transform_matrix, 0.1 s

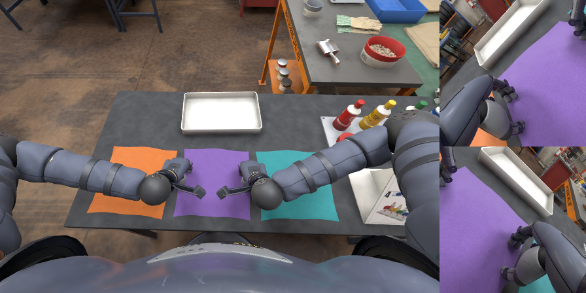R 345 -87 867, -1 0 -100, 100 7 -1, 41, tips 15 19 124, 24 75 126, 6 75 125, -10 41 66, -22 40 60. L 355 120 867, 0 0 -100, -99 17 0, 42, tips 15 -18 124, 24 -75 126, 6 -75 125, -10 -40 66, -21 -39 60. Base. Head 0 60. Camera 117 0 1504, 50 0 -87, 0 -100 0
right matrix: -0.075 0.997 -0.007 0.345 0.997 0.075 0.001 -0.087 0.001 -0.007 -1.000 0.867; gripper: 0.041; thumb: 0.015 0.019 0.124; index: 0.024 0.075 0.126; middle: 0.006 0.075 0.125; ring: -0.010 0.041 0.066; little: -0.022 0.040 0.060
left matrix: -0.167 -0.986 0.001 0.355 -0.986 0.167 0.005 0.120 -0.005 -0.001 -1.000 0.867; gripper: 0.042; thumb: 0.015 -0.018 0.124; index: 0.024 -0.075 0.126; middle: 0.006 -0.075 0.125; ring: -0.010 -0.040 0.066; little: -0.021 -0.039 0.060
base: 0.000 0.000 0.000
head: -0.001 1.049

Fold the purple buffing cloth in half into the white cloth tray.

right matrix: -0.075 0.997 -0.007 0.345 0.997 0.075 0.001 -0.087 0.001 -0.007 -1.000 0.865; gripper: 0.042; thumb: 0.015 0.018 0.124; little: -0.022 0.040 0.059
left matrix: -0.168 -0.986 0.001 0.355 -0.986 0.168 0.005 0.120 -0.005 0.000 -1.000 0.866; thumb: 0.015 -0.019 0.124; middle: 0.006 -0.074 0.125
head: -0.001 1.047
